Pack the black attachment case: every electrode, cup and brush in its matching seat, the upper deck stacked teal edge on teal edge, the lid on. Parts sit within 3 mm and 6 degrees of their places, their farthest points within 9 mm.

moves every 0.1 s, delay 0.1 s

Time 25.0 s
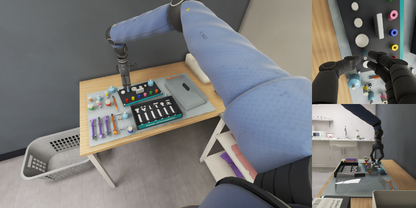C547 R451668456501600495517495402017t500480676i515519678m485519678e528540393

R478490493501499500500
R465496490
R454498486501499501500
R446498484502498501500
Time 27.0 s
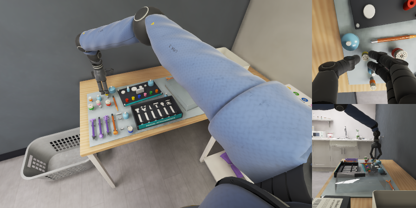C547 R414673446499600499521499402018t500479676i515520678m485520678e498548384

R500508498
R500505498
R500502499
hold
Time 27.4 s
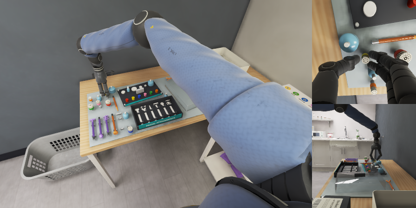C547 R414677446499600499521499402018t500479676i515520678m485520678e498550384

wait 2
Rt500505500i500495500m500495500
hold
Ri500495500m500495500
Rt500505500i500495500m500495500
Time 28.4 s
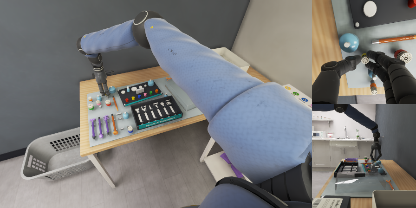C547 R414677447499600499521499402010t500482677i515515678m485514679e498550384

R500495498t500504498i500498499m500498499e494499497
R500489498t500503499
R502480498i500497499
R508471497
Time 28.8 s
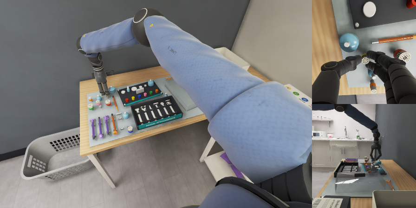C547 R414676446499600499521499402009t500484676i515515678m485515678e498548384

R518469495500501500500
R531477491t500504499
R543487488500501500500m500497499
R552495486t500505498i500496499
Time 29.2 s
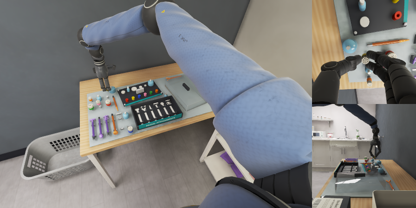C547 R422664445499600500521500402009t500484676i515515678m485515678e509538388

R557498485499502500500
R559499484e558492510
R556499485499502499500t500504499m500496499
R550500487
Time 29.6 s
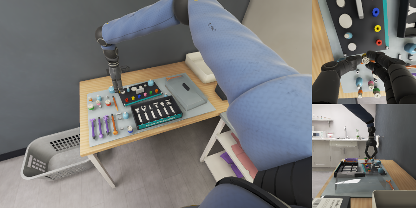C547 R441664440499600500519500402008t500484676i515515678m485515678e535533393

R538504489
R525507493
R513507496
R505503498
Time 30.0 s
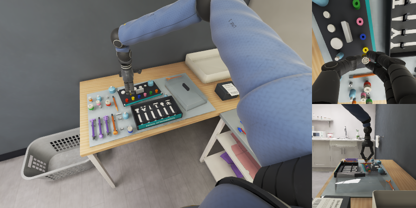C547 R460665435499600500517500402008t500484676i515515678m485514678e551532394

R501499499
hold
R500499498500501500500
hold
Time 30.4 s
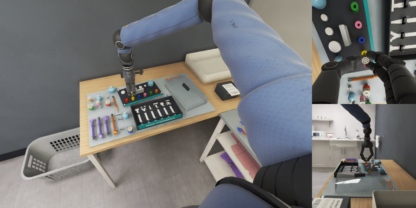C547 R462667435500600499518500402008t500484676i515515678m485514678e553532394

hold
R499501500500500499500
R498504501
R498507500500500499500
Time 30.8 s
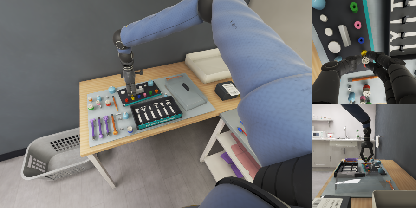C547 R462667435500600499517499401008t500484676i515515678m485514678e552533394

R499508499
R500507499
R500506499
R499505499
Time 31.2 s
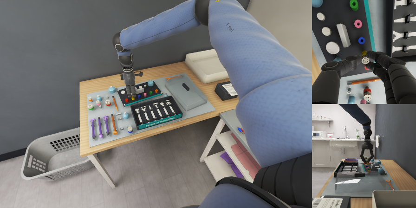C547 R462671435501600499517499401008t500484676i515515678m485514678e551535395

R499504499
R499502499
R500501498
hold
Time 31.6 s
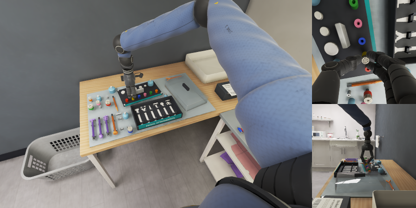C547 R462673435501600499517499401008t500484676i515515678m485514678e550537395

hold
hold
Rt500502499i500498499m500499499
Rt500499500i500499500m500499500
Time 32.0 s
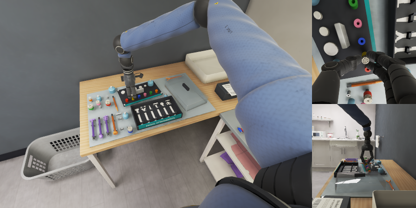C547 R462673435501600499517499401008t500484676i515515678m485514678e550537395

Rt500498500i500502500m500502500
Rt500497500i500503500m500503500
Ri500503500m500503500
hold
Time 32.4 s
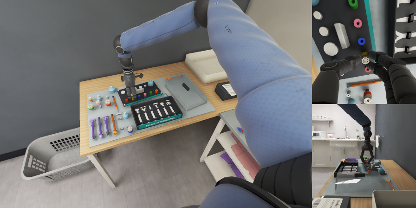C547 R462673435501600499517499401012t500481677i515517678m485516678e550537395

R499495499i500502500
R499490499i500501500m500501500
R499483499e497491499
R498477498
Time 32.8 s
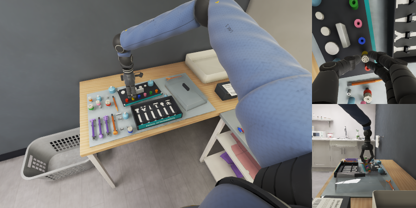C547 R462671435501600499517499401015t500480677i515519678m485518678e551536395

R492478497500499500500
R483488494
R471496490
R458498486500499500500
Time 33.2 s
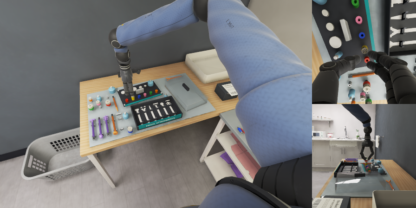C547 R457665434501600499517499402015t500480677i515519678m485518678e548532394

R449498483500498500500e456506496
R445499481501498500500e451506494
R447500482e453508493
R453501483501499501500e458510493
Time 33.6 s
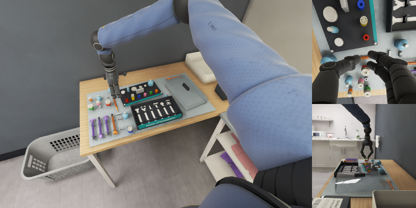C547 R439665428501600499519499402015t500480677i515519678m485518678e532533393

R463504487500499501500
R476508492500499501500
R487507495
R495503497
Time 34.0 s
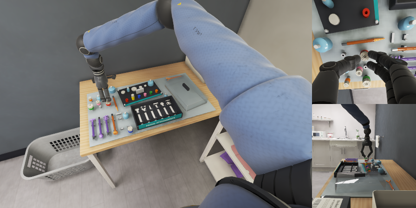C547 R423668423500600499521499402015t500480677i515519678m485518678e519536390

hold
hold
R500504499t500491500i500508500m500509500
R500509499i500509500
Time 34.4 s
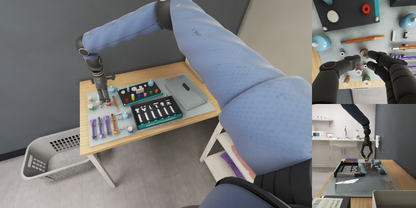C547 R422668423500600499521499402016t500480677i515519678m485518678e518537390

R500513499t500492500m500508500
R500512499
R500511498
R500509499
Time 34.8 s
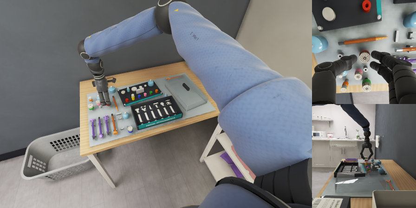C547 R423674423500600499521499402033t500471677i515527678m485527678e517540390

R500506499
R500503499
hold
hold
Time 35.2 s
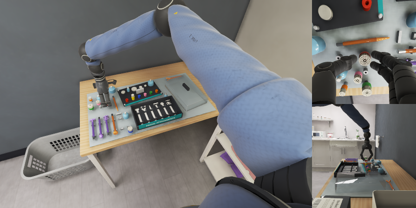C547 R423676423500600499521499402034t500471677i515527678m485527678e517543390

hold
Rt500505500i500495500m500495500
hold
Rt500505500i500495500
Rt500505500i500495500m500495500
Rt500505500i500495500m500495500
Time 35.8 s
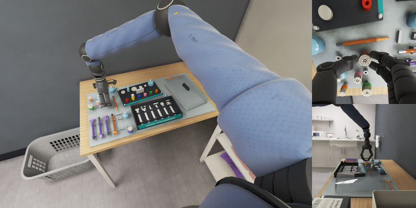C547 R423676423500600499521499402025t500476677i515523678m485523678e517543390

Rt500500499i500499500m500499500
Rt500503499i500498499m500498499
Rt500506497i500496498m500497498
R499496499t500506498
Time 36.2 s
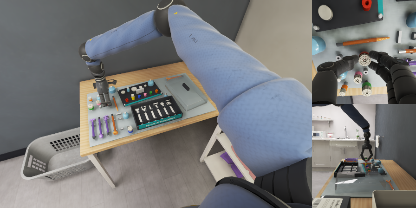C547 R423676423500600499521499402023t500476677i515522679m485522678e517543390

R499491499
R501482499
R504473499
R511472501
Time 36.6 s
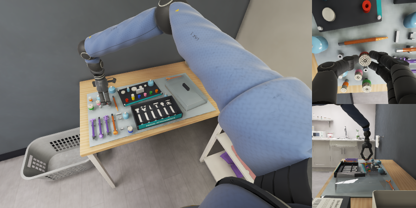C547 R423672423500600500521500402022t500477676i515522678m485522678e517541390

R521480503e518487503
R533489508500501500500e527490505
R544495510500502500500
R548498511500502500500
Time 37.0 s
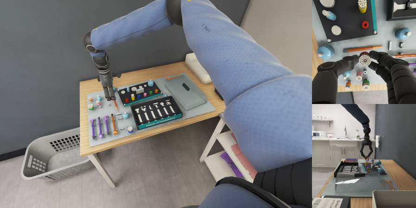C547 R433665426500600500520500402022t500477676i515522678m485522678e526534392

R545499510
R535501507500501499500
R523504504
R511504501500501499500
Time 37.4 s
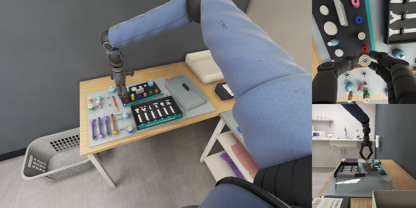C547 R449665429499600500518500402022t500477676i515522678m485522678e542533394

R504502500
hold
hold
hold
R499501499500500499500
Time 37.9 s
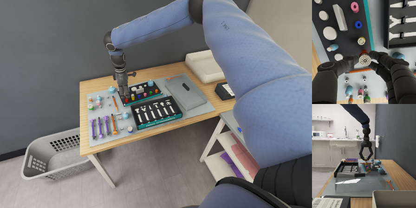C547 R452667430500600500517500402022t500477676i515522678m485522678e545533394

R499504499
R499507499499500499500
R500507499
R500507499
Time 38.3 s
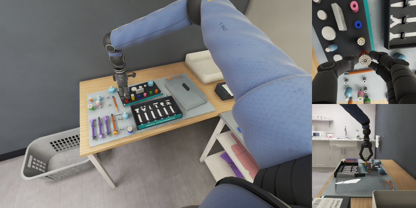C547 R452668430501600500517499402022t500477676i515522678m485522678e543535394

R500506499501500500500e494504500
R500505499
R499503498
R500503499
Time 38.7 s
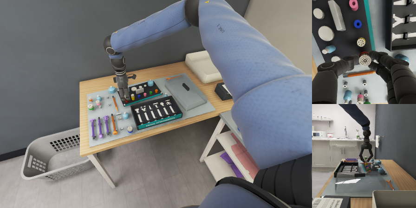C547 R452672430502600499517499402022t500477676i515522678m485522678e542536394

hold
hold
hold
Rt500504499i500497499
Rt500501500i500499500m500499500
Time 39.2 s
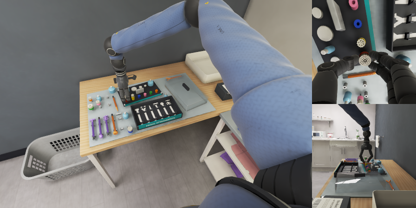C547 R452673430501600499517499402022t500477676i515522678m485522678e542536394

Rt500499500i500501500m500501500
Rt500498500i500502500m500502500
Rt500497500i500503500m500503500
hold
Ri500502500
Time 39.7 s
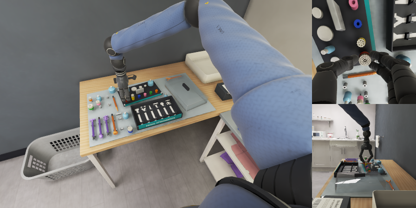C547 R452673430501600500517499402028t500474677i515524678m485524678e542536394

Rm500501500
R499498498t500499500i500501500m500501500
R499492498
R499485498
R500477498
R500474496
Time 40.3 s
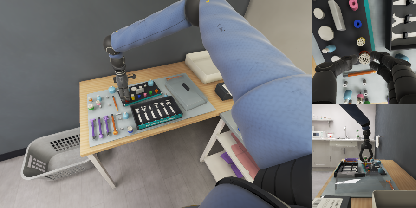C547 R452671430501600500517499402030t500473677i515526678m485526678e543535394

R501480487
R501491474500499500500
R502497460
R502499449500498501500e511497500
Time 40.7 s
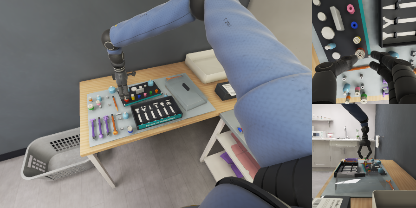C547 R453663425501600500518500402030t500473677i515526678m485526678e546530394

R503505445
R503510450499498501500
R502514462
R501512477499499500500
